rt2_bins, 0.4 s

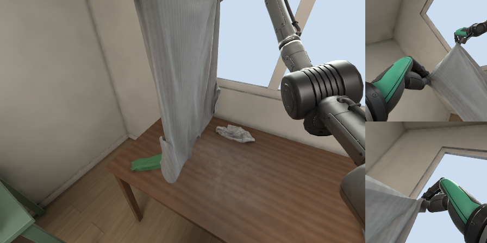R 783 -313 1566, 88 8 -47, 47 4 88, 0, tips 17 38 125, 21 52 126, 5 49 125, -12 47 121, -28 49 109. L 443 -19 1566, 70 -12 -70, -69 12 -71, 0, tips 15 -44 123, 22 -51 126, 4 -48 125, -13 -47 122, -28 -49 110. Base. Head -12 38. Camera 85 -18 1523, 77 -16 -62, -21 -98 0

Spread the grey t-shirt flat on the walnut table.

0 128 128 128 128 128 128 255 128 128 128 128 128 128 128 128 128 128 128 128 128 128 128 128 128 128 128 128 128 255 128 128 128 128 128 128 128 128 128 128 128 128 128 128 128 128 128 128 128 128
